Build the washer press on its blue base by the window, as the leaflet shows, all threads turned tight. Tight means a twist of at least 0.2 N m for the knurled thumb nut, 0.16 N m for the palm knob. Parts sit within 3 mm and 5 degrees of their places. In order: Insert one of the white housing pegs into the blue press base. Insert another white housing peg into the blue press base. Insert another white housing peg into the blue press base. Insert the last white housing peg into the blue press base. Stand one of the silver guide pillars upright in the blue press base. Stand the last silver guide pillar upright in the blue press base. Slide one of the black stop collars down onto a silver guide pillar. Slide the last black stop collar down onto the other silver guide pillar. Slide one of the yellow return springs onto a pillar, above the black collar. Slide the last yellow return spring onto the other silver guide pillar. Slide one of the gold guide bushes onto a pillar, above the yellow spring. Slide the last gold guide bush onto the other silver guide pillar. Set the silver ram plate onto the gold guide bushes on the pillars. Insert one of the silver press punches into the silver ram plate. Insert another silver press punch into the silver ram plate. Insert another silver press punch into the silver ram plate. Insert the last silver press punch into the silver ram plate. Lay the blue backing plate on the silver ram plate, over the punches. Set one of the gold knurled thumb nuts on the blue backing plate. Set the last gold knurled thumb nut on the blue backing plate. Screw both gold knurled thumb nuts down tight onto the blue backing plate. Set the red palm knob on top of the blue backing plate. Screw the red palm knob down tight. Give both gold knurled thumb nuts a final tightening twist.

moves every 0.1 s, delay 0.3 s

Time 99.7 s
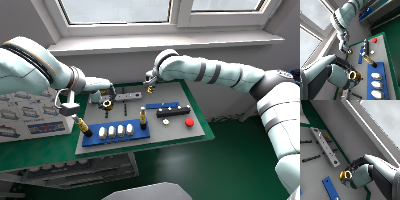C548 R502591348500600501460499592016t513524604i520553606m505553605e586553311 L464572310500600500438500421016t512477604i521449606m505448605e383537269 E491541

R490488460 L457516499500507501500
R493496471 L472516499500503501500
R497500484 L486512499
R500501494 L496507500
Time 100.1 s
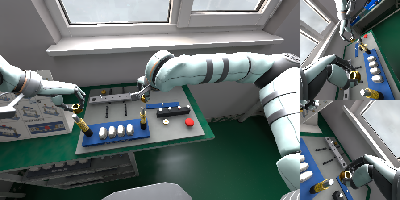C548 R496582326500600501459499591016t513524604i520553606m505553605e581543314 L439578310500600500424501436016t512477604i521449606m505448605e370540246 E491541

R501501498 L500502500
hold
hold
R501498499
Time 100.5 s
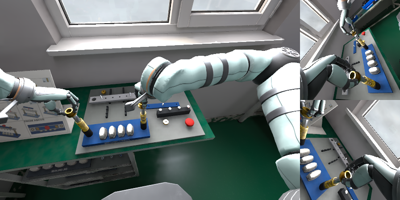C548 R494582320500600500459500591016t513524604i520553606m505553605e578540314 L433583310500600500423500437016t512477604i521449606m505448605e368541240 E491541

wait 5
R502499499 L503499499
R503499500 Lt504485496i498510497m500505498
L502498499
R501498499
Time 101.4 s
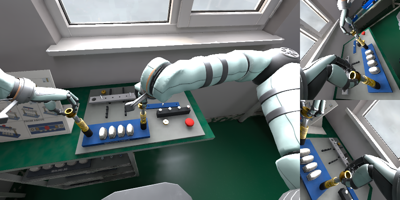C548 R494583320501600500459500591016t513524604i520553606m505553605e577540314 L433583310500600500423500437016t512477604i521449606m505448605e368541239 E491541

hold
hold
R501500499500500501500 L501500499499501499500
R502502499499500502500 L501501499498501498500i497511496
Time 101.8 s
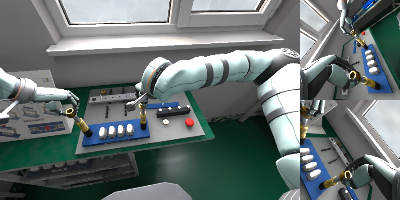C548 R495583320500600500459500591016t513524604i520553606m505553605e578540314 L433583310500600500423500437016t513477604i521449606m505448605e368541240 E491541

R502503500499500503500 L501503500497500497500
R501505500 L502504500497500497500
R501506499500500501500 L502506499
R501507498 L501508499
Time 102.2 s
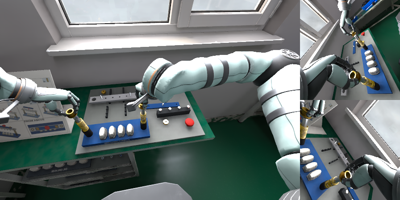C548 R495583320499600499459500591016t513524604i520553606m505553605e579541314 L433583310501600499422500437016t513477604i521449606m505448605e368542240 E491541

R501513498 L500513499
R501519499 L501518499
R501517499 L501516499
R501510499 L501510499
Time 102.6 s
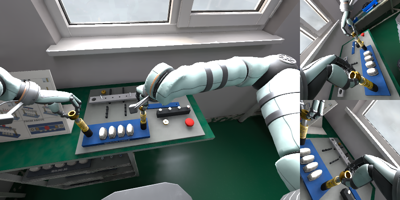C548 R495587320497600499459500591016t513524604i520553606m505553605e580544314 L434587310504600496422501437017t513477604i520449606m505448605e368544241 E491541

R501504499
Rt500513496 L501500498
hold
hold
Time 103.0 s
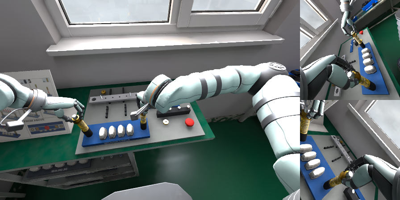C548 R495594320497600499459500591016t513524604i520553606m505553605e580550314 L434594310504600496422501437017t513477604i520449606m505448605e368547241 E491541

hold
Rt500507498i499496499m500497499 L501498500t501492498i499505498m500502499
R501498499t501500500i500500501m500499500 L501497499t499500500i500501500m500501500
R501497499t500499500i500501500m500501500 L501497499t500501500i500499500m500499500
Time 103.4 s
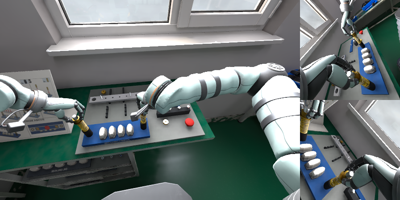C548 R495594320497600499459500591016t512524604i520553606m505553605e580550314 L434594310504600496422501437016t513477604i520449606m505448605e368547241 E491541

R501496499t500499500i500502500m500502500 L501496499t500501500i500499500m500498500
R501491499t500499500i500502500m500503500 L501491499t501501500i500498500m500497500
R502486499t500498500i500503500m500503500 L501485500t501502500i500497500m500497500
R508481502500501500500t500494500i500507500m500507500 L503480505t500507500i499489499m500492500
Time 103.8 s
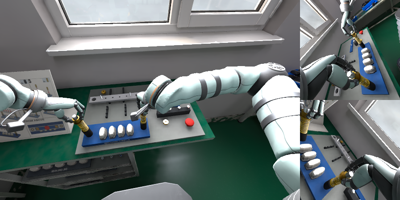C548 R495594320497600499459500591019t513522605i520554606m505554606e580550314 L434594310504600496422501437019t512479605i520448606m505448605e368547241 E491541

R516479506500502500500t500496500i500506499 L506478514t500512500i499485499m500487500
R530488512500504500500t500497500 L512487530t500516500i500483499m500483500
R545500519500506500500 L517498545500498500500t500511500
R553509523500508499500 L520508554499490502500t500505500
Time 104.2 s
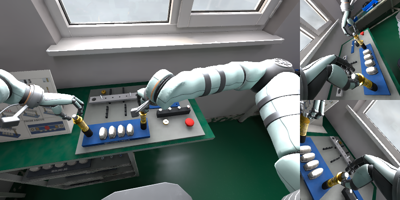C548 R496589321497600499460500591026t513520605i520558606m505558606e581546314 L434589311504600496422501437027t513482605i520443606m505443605e369545242 E491541

R556514524500508499500 L521515556499481504500
R555518523500508499500 L520520554498472505500
R553521522501508499500m501500500 L519524552497464505500
R552524521501508499500 L517530551496460505500
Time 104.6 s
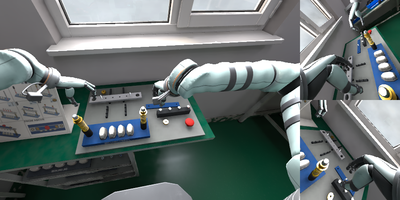C548 R514588329497600499468500595032t512517605i520562605m505562606e598544306 L440587329504600494426499433057t513496605i520427605m505427605e376550260 E491541

R550525520501508499500 L516534548496460505500
R542526517500506499500 L513538540496463504500
R532525514500505499500 L510540531497468503500
R519518508 L506534519499480502500
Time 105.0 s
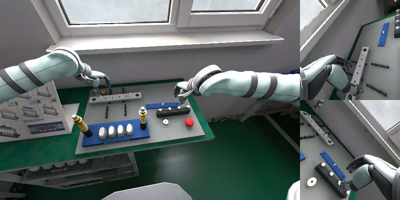C548 R537598339498600500479500598032t512517605i520562605m506562606e614547292 L448599353501599488468489406057t513496605i520426605m505426605e392553280 E491541

R508510502 L502525508500491501500
R501504499 L499514501501496500500
R499500499
hold
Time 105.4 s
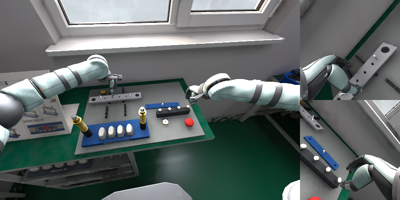C548 R552609345499600499486500599033t512517605i520562605m506562606e619549285 L452615367503598482513482402057t513496605i520426605m505426605e410559290 E491541

L500499499500500500500
hold
hold
hold
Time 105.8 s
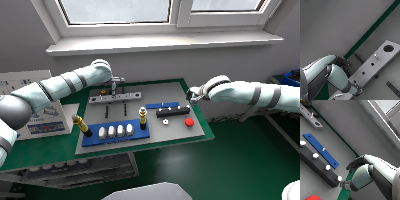C548 R553610346499600500486500599033t512517605i520562605m506562606e619550285 L452619368503598483516482403057t513496605i520426605m505426605e412561291 E491541

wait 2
R498498499 L498499498
L497499498
R498498499
hold
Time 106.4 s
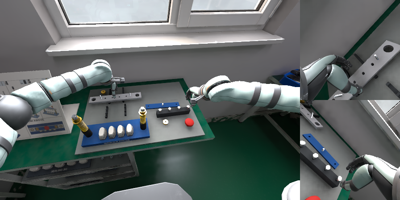C548 R553610346499600500486500599033t512517605i520562605m506562606e619550285 L452619368503598483516482403057t513496605i520426605m505426605e412561291 E491541

hold
hold
L500501498t500497499i500506500m500505500
L500504498
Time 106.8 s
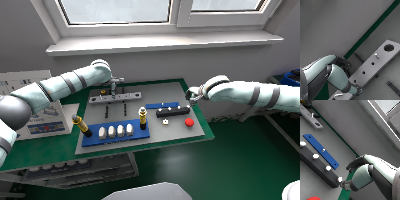C548 R552610346499600500486500599033t512517605i520562605m506562606e619550285 L452619368503598482516482403057t513496605i520426605m505426605e412561291 E491541

L501509497t500496500i500506500m500505500
L501514496t500495500i500505500m500505500
L500515497t500495500i500505500m500505500
L500512499t500495500i500505500m500505500
L499508498t500495500i499500500m500499500
